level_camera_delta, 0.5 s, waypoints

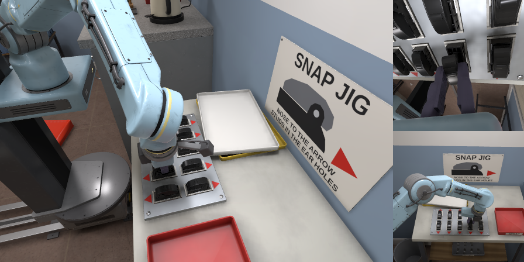R -82 393 309, -6 97 22, 23 23 -95, 16. Camera 442, -1 68 74, 100 2 0

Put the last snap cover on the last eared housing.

R500509497487500496484
